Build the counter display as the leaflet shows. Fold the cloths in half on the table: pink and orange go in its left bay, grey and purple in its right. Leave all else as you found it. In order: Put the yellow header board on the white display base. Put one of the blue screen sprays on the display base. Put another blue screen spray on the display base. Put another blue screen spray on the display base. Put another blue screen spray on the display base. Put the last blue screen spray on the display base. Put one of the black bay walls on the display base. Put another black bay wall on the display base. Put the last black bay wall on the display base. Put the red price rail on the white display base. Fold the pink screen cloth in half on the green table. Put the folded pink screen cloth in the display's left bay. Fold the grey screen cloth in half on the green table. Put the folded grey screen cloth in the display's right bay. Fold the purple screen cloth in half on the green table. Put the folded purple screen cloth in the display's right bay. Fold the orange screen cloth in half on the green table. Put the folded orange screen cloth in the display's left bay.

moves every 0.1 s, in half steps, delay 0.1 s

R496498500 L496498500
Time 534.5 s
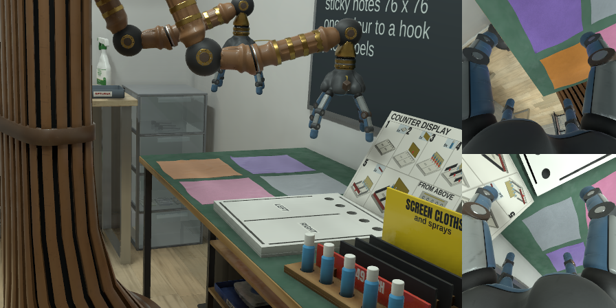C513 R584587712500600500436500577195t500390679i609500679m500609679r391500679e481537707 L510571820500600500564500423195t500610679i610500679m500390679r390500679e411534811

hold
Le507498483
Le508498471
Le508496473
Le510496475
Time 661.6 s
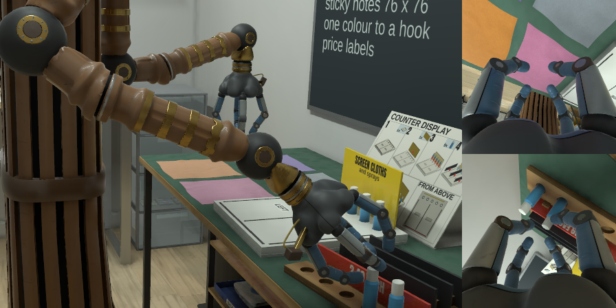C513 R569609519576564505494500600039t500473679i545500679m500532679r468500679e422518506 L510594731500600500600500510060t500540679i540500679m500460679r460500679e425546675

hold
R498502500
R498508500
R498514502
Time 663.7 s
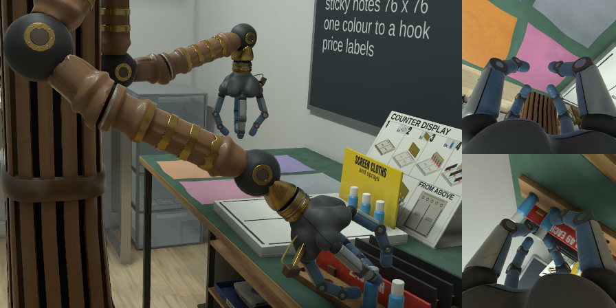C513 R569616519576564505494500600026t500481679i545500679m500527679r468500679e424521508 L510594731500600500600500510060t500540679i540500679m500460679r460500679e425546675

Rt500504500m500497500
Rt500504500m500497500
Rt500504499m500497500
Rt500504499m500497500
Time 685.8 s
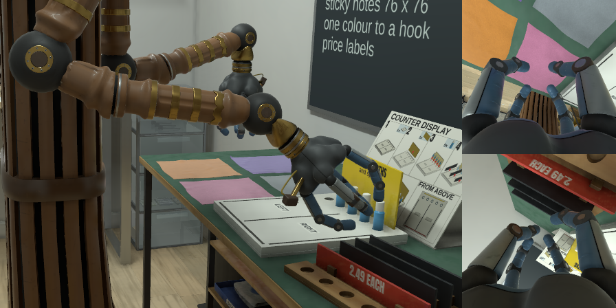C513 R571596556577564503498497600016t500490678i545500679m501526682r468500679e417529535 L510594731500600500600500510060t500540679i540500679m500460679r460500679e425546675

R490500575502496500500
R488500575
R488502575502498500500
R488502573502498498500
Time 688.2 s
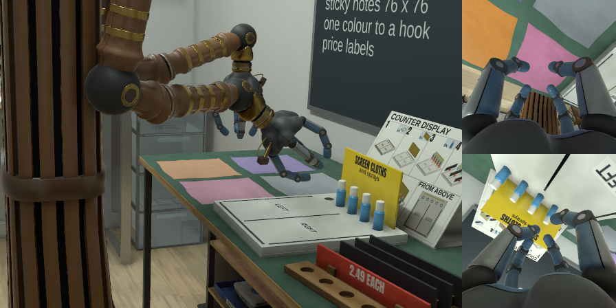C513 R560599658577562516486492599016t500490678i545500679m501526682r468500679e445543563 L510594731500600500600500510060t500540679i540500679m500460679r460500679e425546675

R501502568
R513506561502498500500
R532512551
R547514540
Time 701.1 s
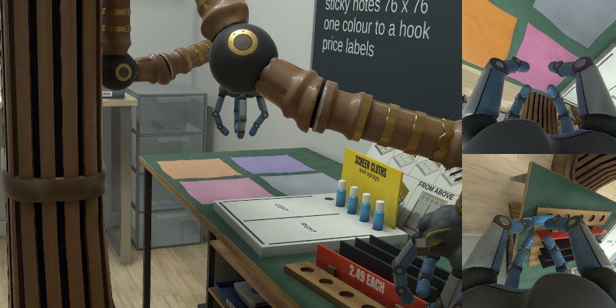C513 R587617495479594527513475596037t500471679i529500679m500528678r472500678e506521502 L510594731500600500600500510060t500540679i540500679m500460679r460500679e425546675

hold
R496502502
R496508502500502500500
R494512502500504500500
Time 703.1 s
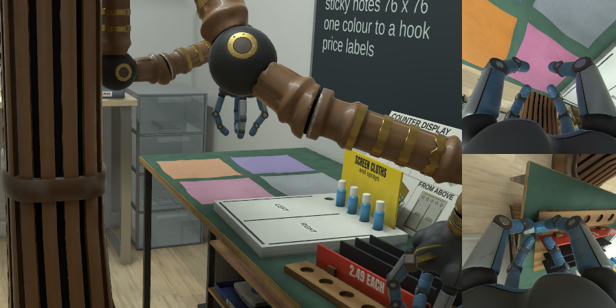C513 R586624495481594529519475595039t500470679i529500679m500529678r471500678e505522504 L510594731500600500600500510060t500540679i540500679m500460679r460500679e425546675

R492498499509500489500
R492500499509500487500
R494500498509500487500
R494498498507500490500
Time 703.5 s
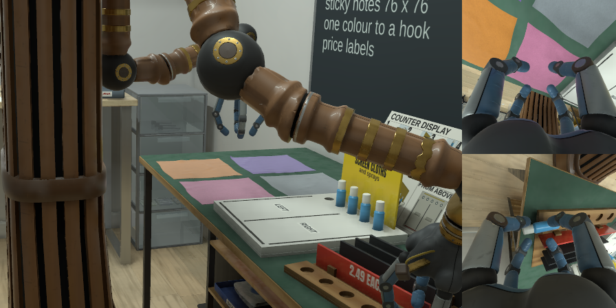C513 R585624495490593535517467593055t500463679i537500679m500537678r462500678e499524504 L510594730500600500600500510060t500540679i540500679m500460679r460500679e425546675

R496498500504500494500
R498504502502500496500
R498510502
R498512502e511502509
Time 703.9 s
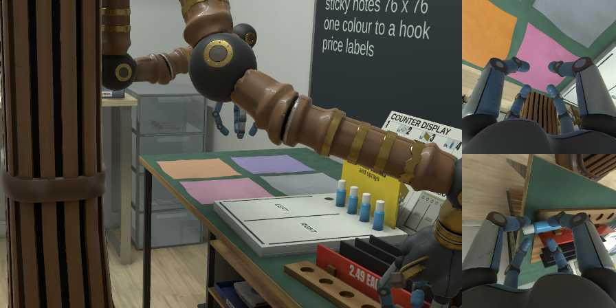C513 R585625495494592538515464592055t500462679i538500679m500537678r462500678e498525504 L510594731500600500600500510060t500540679i540500679m500460679r460500679e425546675

R500512502
R500512504
R500510502
R500506502
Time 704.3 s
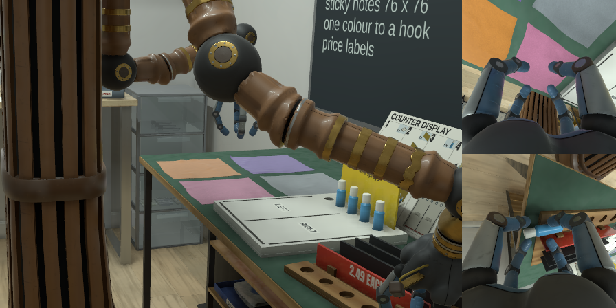C513 R586628495494592538515463592055t500462679i538500679m500537678r462500678e500525505 L510594731500600500600500510060t500540679i540500679m500460679r460500679e425546675

R500504502
hold
hold
hold
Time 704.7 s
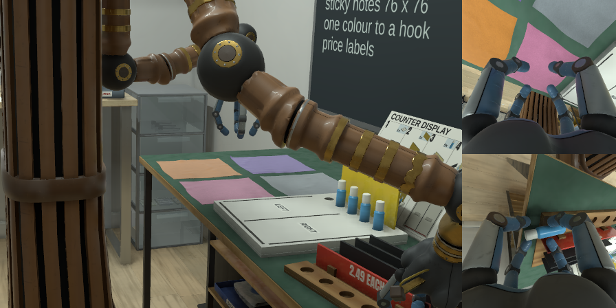C513 R586630495494592538515464592055t500462679i538500679m500537678r462500678e501525506 L510594730500600500600500510060t500540679i540500679m500460679r460500679e425546675

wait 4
Rt500505500i495500500m500496500r504500500
R496496502
Rt500505500i495500500m500496500r504500500
R498498502t500505500i495500500m500496500r504500500
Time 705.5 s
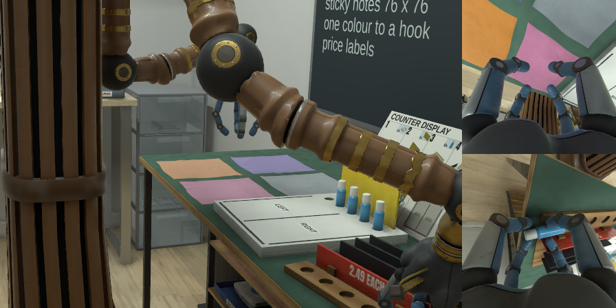C513 R586630495494592538515464592047t500467679i534500679m500534679r465500679e501525506 L510594730500600500600500510060t500540679i540500679m500460679r460500679e425546675

Rt500505500i495500500m500496500r504500500
Rt500505500i495500500m500496500r504500500
Rt500505500i495500500m500496500r504500500
Rt500505500i498500500m500499500r504500500
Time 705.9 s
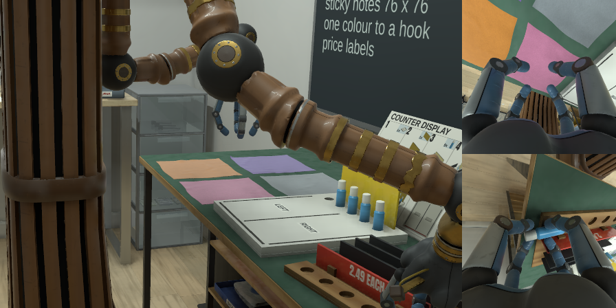C513 R586630495494592538515464592037t500473679i529500679m500530679r470500679e501525506 L510594730500600500600500510060t500540679i540500679m500460679r460500679e425546675

Rt500505500i500500499m500501500r504500500
Rt500505500r505500500
Rt500501500i498501500m500499500r501500500
Rt500505497i490501496m500489496r508499496
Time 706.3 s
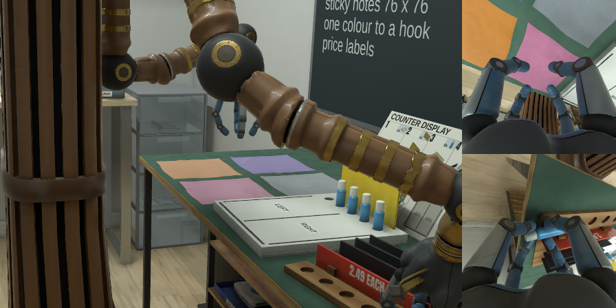C513 R586630495494592538515464592033t500478680i528499679m500531679r473501679e501525506 L510594730500600500600500510060t500540679i540500679m500460679r460500679e425546675

Rt500510493i482500492m500481491r516499491
Rt500515491i478500488m501477488r521499488
Rt500513493i480501490
Ri483503491m504481491r517497491
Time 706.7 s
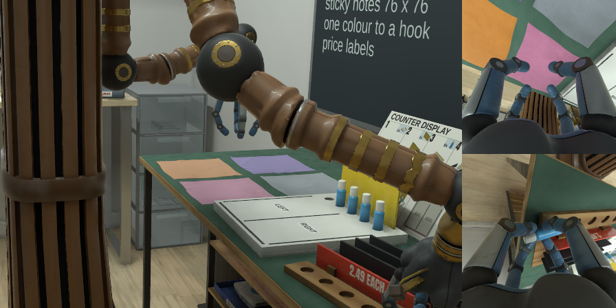C513 R586630496494592538515463592026t500481677i523498677m497527677r477502677e501525506 L510594731500600500600500510060t500540679i540500679m500460679r460500679e425546675

Ri483504491
hold
Ri483505491m505481490
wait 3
Ri483506491r516495491
hold
hold
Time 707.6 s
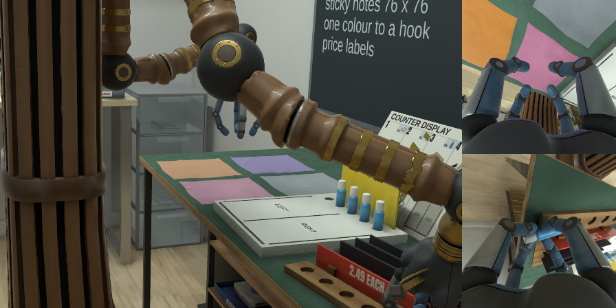C513 R586630495494592538515463592026t500481677i523498677m497527677r477502677e501525506 L510594731500600500600500510060t500540679i540500679m500460679r460500679e425546675

Rm506480490
hold
Ri483507491m507481490r516495491
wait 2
R498496502
R498492502t499511494i483508491r516494492
R496488504
R496486504
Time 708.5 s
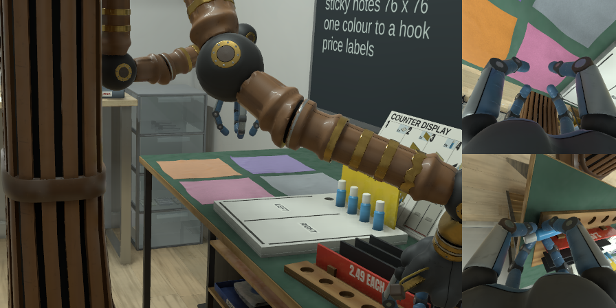C513 R586629496494592538515464592026t500481677i523498677m498527677r477502677e500525506 L510594730500600500600500510060t500540679i540500679m500460679r460500679e425546675

R496482504t499511494i482509490m508480490r516493491
R496480506
R493480510
R491482513
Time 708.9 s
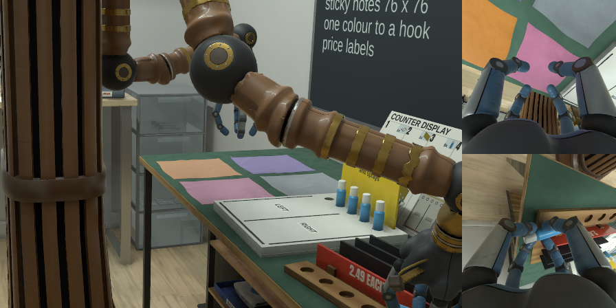C513 R586626496494593537515464592026t500481677i523499677m498527677r477501677e498526506 L510594730500600500600500510060t500540679i540500679m500460679r460500679e425546675

R489484517
R486488521
R484488521t499511494i482510490m509480490
R484488523
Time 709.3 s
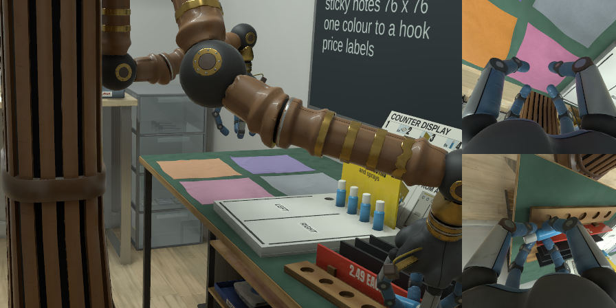C513 R584623500494593537515464592026t500481677i523499677m498527677r477501677e493528508 L510594730500600500600500510060t500540679i540500679m500460679r460500679e425546675

R484490523
R486490521
R486490521e489512519
R484488523t499511494i482511489m510480489r516492491
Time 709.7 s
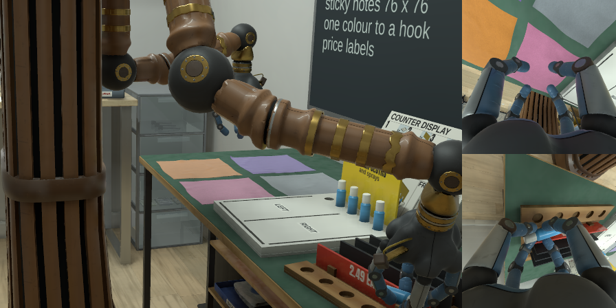C513 R581621504494593537515464592026t500481677i523499677m498527677r477501677e489531511 L510594731500600500600500510060t500540679i540500679m500460679r460500679e425546675

R484488523
R484490523
R489490519t499511494m511480489
R489492517t499511494
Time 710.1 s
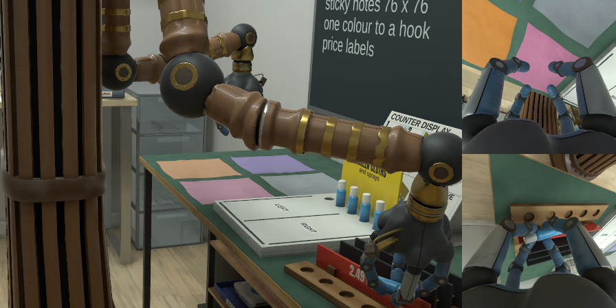C513 R578619509494593537515464592026t500481677i523499677m498527677r477501677e485534516 L510594731500600500600500510060t500540679i540500679m500460679r460500679e425546675

R489492513t499511494
R491492511t499511494i482512489
R493494510t499511494r516491491
R493496508t499511494m512480489
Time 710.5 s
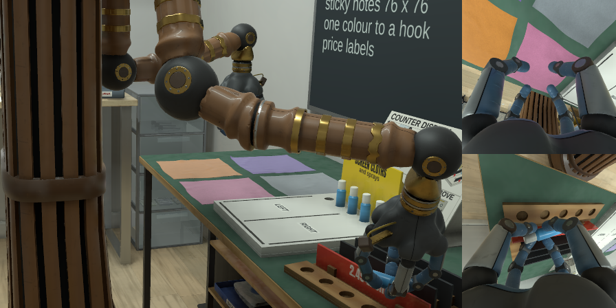C513 R577617512494593537515464592026t500481677i523499677m498527677r477501677e483536518 L510594730500600500600500510060t500540679i540500679m500460679r460500679e425546675

Rt499511494
Rt498511494
R498498502t498511494
Rt498511494
Rt498511494
Rt498511494m513480489
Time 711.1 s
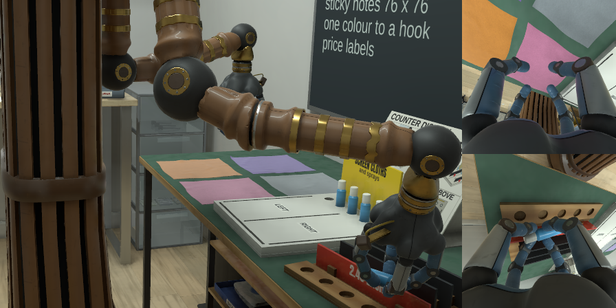C513 R576617513494592538515464592026t500481677i523499677m498527677r477501677e482536519 L510594730500600500600500510060t500540679i540500679m500460679r460500679e425546675

Rt498511494
Rt498511494r515491492
Rt498511494
Rt498511494e501496488
Rt498511494r515490492e498490474
Rt498511494e495484465
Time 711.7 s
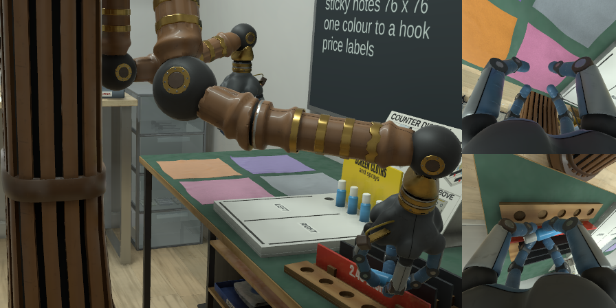C513 R576617513494592538515464592026t500481677i523499677m498527677r477501677e482536518 L510594731500600500600500510060t500540679i540500679m500460679r460500679e425546675

Rt498511494e495482462
Rt498511494e497480462
R498496502t498510494e499480464
R498492506t498510494e498484472
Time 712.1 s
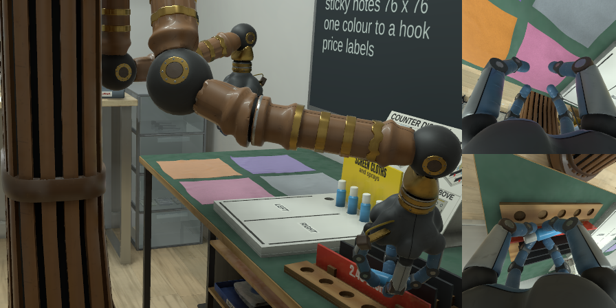C513 R576617513494593537515464592026t500481677i523499677m498527677r477501677e481532510 L510594730500600500600500510060t500540679i540500679m500460679r460500679e425546675

R495488512t498511494e495492484
R495484518t498511495
R494482524t498510495
R494476532t498511494
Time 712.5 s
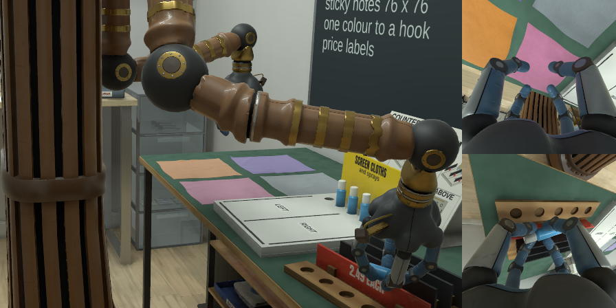C513 R576615516494593537515464592026t500481677i523499677m498527677r477501677e479530506 L510594730500600500600500510060t500540679i540500679m500460679r460500679e425546675

R493472538t498511494
R491468543t498511494
R490464547t498510494
R490464551500498500500t498510494r515490492
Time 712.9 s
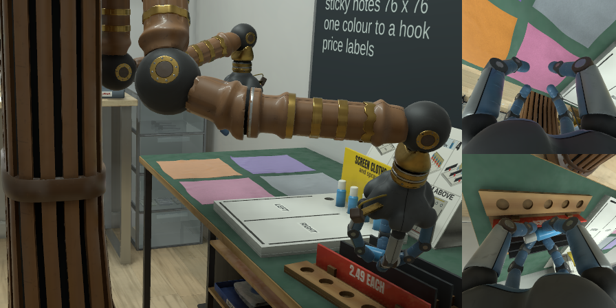C513 R575609525494593537515464592026t500481677i523499677m498527677r477501677e476532509 L510594731500600500600500510060t500540679i540500679m500460679r460500679e425546675

R490468551500498498500t498510494
R490476551500496494500t498510495
R490484551499492490500t498510495
R488490553495490488500t498510495e474512526
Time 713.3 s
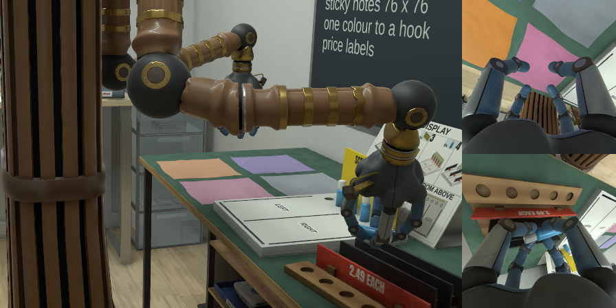C513 R573603536497593536512464593026t500481677i523499677m498527677r477501677e472534513 L510594731500600500600500510060t500540679i540500679m500460679r460500679e425546675

R488494553495488486500t498511494
R488498553495488484500t498511494r515489492
R488500553495488484500t498511494
R488498553495488484500t498511494
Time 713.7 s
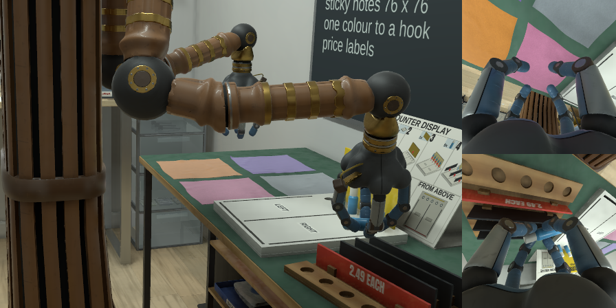C513 R572602548505595532499468595026t500481677i523499677m498527677r477500677e465536518 L510594731500600500600500510060t500540679i540500679m500460679r460500679e425546675

R488498551495488484500t498511494
R488498551495488484500t498511494
R488498553495488484500t498511494
R488498553495488484500t498511494
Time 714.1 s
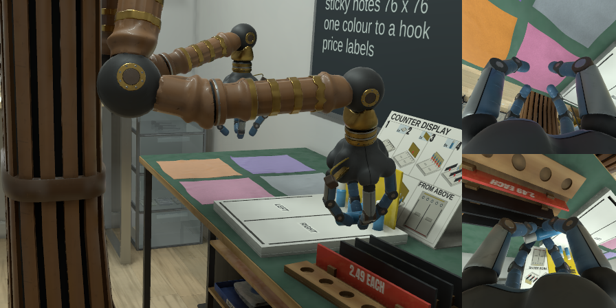C513 R570602559514595528487473595026t500481677i523499677m498527677r477500677e459535516 L510594731500600500600500510060t500540679i540500679m500460679r460500679e425546675

R488498553495488484500t498511494
R486500553495488482500t498511494
R486498551495488482500t498510494
R488498551495490484500t498510494
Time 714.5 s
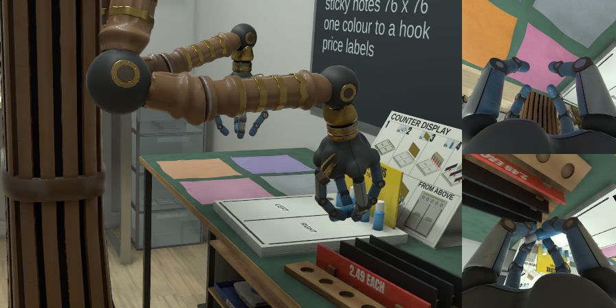C513 R569603571524594526475480595026t500481677i523499677m498527677r477500677e455534514 L510594731500600500600500510060t500540679i540500679m500460679r460500679e425546675

R488500553495490484500t497510494
R488498553495488482500t497510495
R488498551495488482500t497510495
R488498553495488484500t497510495
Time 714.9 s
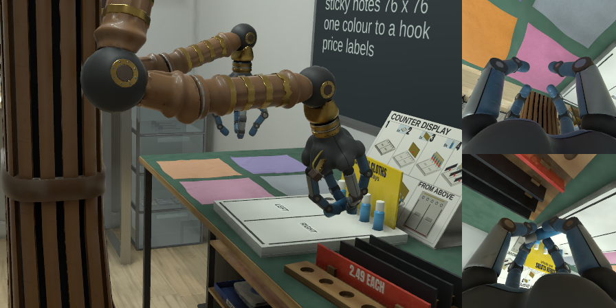C513 R567603584535590524463490593026t500480677i523499677m498527677r477500677e453533513 L510594731500600500600500510060t500540679i540500679m500460679r460500679e425546675

R488498553495488484500t497511494
R488500553495488482500t497511494
R488500551495488482500t497511495
R488498551495488484500t497511495
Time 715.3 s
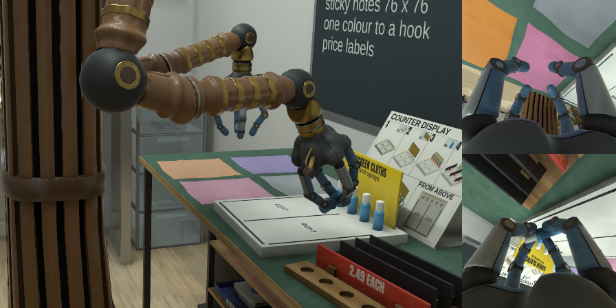C513 R565603596545586524454499589026t500480677i523499677m498527677r477500677e453533514 L510594731500600500600500510060t500540679i540500679m500460679r460500679e425546675

R488498551495488484500t497510494
R488500551495488482500t497510494
R488500551495488482500t497510494
R488500551495488484500t497510494
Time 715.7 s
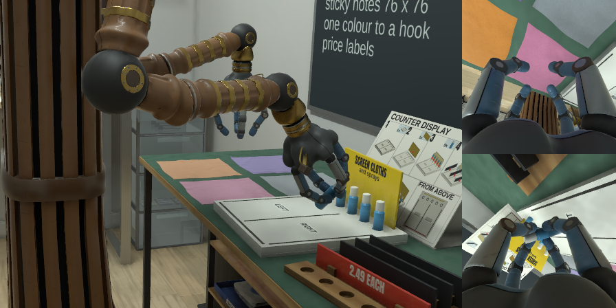C513 R564603606553581525447508585026t500480677i523499677m498527677r477500677e453534515 L510594731500600500600500510060t500540679i540500679m500460679r460500679e425546675

R486500551495488484500t497510494
R488500551493490481500t497510495
R488500551493490481500t497510495
R488500551495488484500t497510495
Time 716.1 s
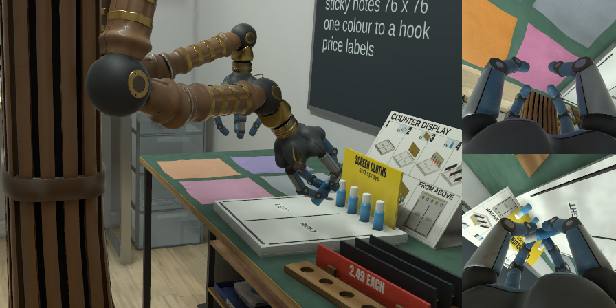C513 R562602618561575525442520579026t500480677i523499677m498527677r477500677e454536519 L510594731500600500600500510060t500540679i540500679m500460679r460500679e425546675

R488500551495488484500t497511494
R490500551495488484500t497511494
R488500551495488484500t497511494
R488500549495488482500t497511494
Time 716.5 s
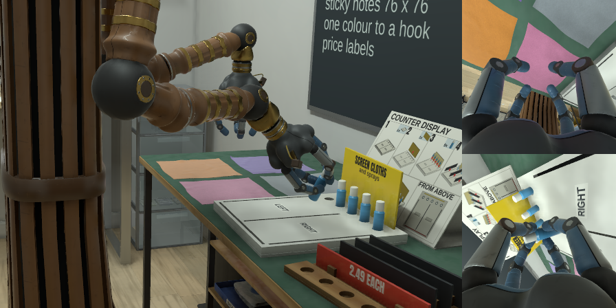C513 R561603629567568528438531572026t500480677i523499677m498527677r477500677e455538524 L510594731500600500600500510060t500540679i540500679m500460679r460500679e425546675

R488500549495488482500t497511494
R488500551495488484500t497511494
R490500549495488484500t497511494
R490500549495488482500t497511494
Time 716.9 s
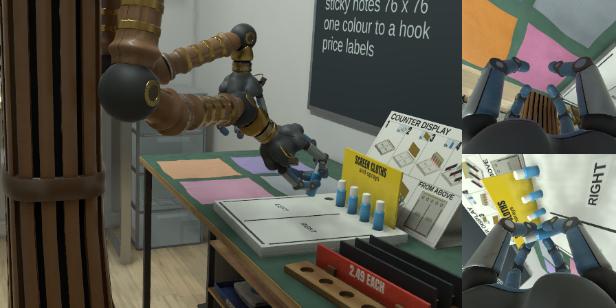C513 R559603641573560532437542565026t500480677i523499677m498527677r477500677e457540529 L510594731500600500600500510060t500540679i540500679m500460679r460500679e425546675

R488502549493488481500t497511494
R488500551495488484500t497511494
R488500549495488484500t497511494
R492500550495490484500t497511494
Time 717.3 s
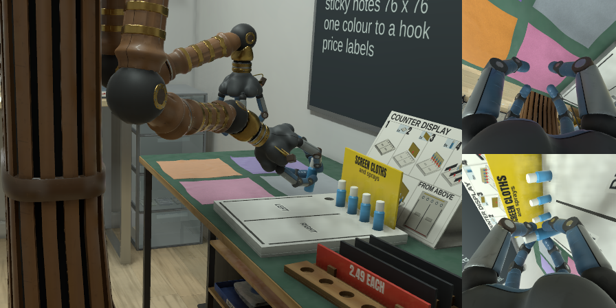C513 R557603653578552536438554557026t500480677i523499677m498527677r477500677e459542535 L510594731500600500600500510060t500540679i540500679m500460679r460500679e425546675

R494502548495490486500t497510494
R502504548497490488500t497510494
R515506545499494492500t497510495
R525508544498496496500t497510495
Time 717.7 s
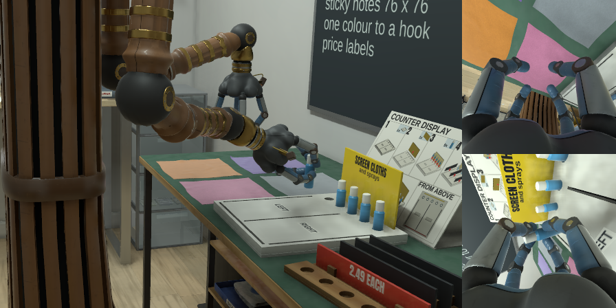C513 R558604664580545540440562551026t500480677i523499677m498527677r477500677e462544542 L510594731500600500600500510060t500540679i540500679m500460679r460500679e425546675

R533510543t497510495
R537510543t497511494
R537510543500500500500t497511494
R537512541t497511494
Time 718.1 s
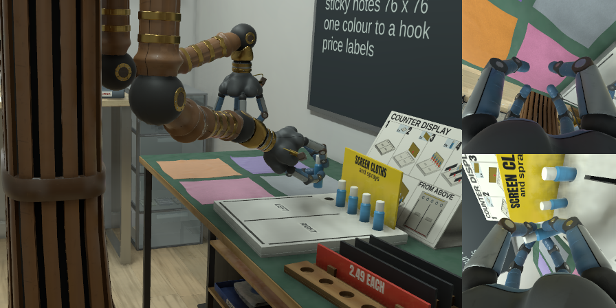C513 R566606674580544541440563549026t500480677i523499677m498527677r477500677e467545554 L510594731500600500600500510060t500540679i540500679m500460679r460500679e425546675

R537512539t497510494
R529514534t497510494
R520518526t497510495
R509522511t497510495
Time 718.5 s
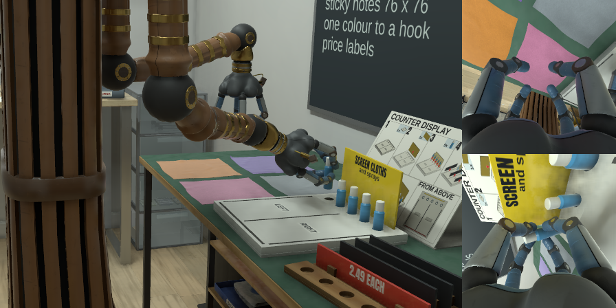C513 R574610683580544540441563549026t500480677i523499677m498527677r477500677e471546565 L510594731500600500600500510060t500540679i540500679m500460679r460500679e425546675

R504522502t497510495
R500520498t497511494
R498514498t497511494
R498508498t497510494
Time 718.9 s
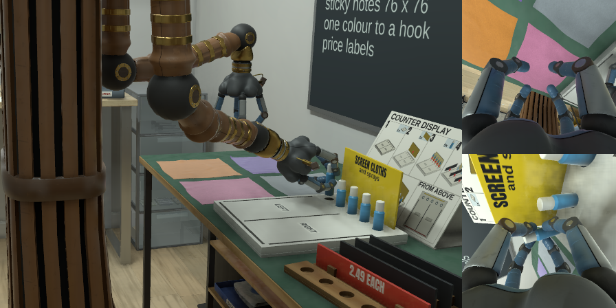C513 R575615684580544540440563549026t500480677i523499677m498527677r477500677e473545569 L510594731500600500600500510060t500540679i540500679m500460679r460500679e425546675

Rt497510494
Rt497510495
Rt497510495
Rt497510495
Rt497510494
Rt497510494
Rt497510494
Rt497510495
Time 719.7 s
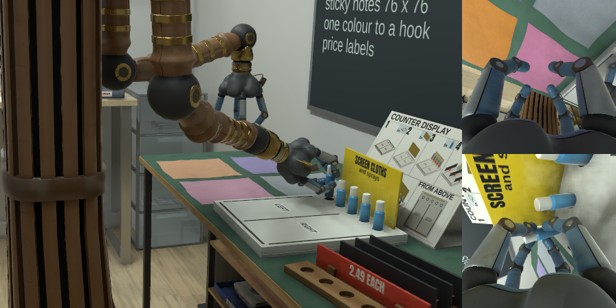C513 R575616684580544540440563549026t500480677i523499677m498527677r477500677e473545570 L510594731500600500600500510060t500540679i540500679m500460679r460500679e425546675

Rt497510495
R498498496t497510495
R500498494t497510495
Rt497510495
Rt497510494
Rt497510494
Rt497510494
R500500498t497510495
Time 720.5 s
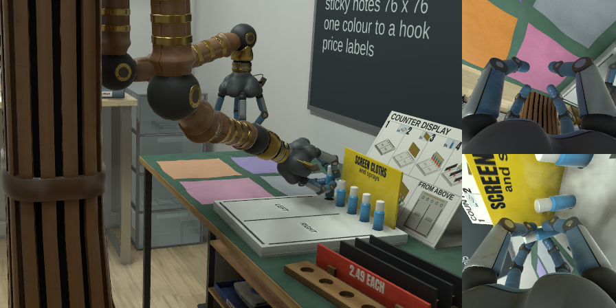C513 R575616683580544540440563549026t500480677i523499677m498527677r477500677e473545570 L510594731500600500600500510060t500540679i540500679m500460679r460500679e425546675

R500502498498500500500t497510495
R500502498496500500500t497510495
R500502498t497510495
R500502498t497510494
